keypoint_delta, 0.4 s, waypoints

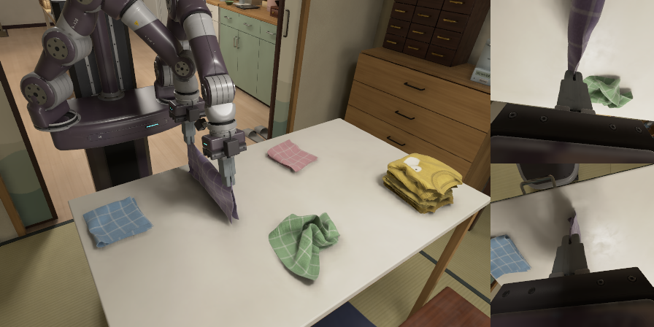R -149 499 869, -1 100 0, 84 1 54, 2. L -23 499 669, 12 97 -20, 84 0 54, 2. Base. Camera 1420, 2 56 83, 100 -4 0

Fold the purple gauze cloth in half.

R505489502503500503496500498 L502489504500499494508499499 B500500500
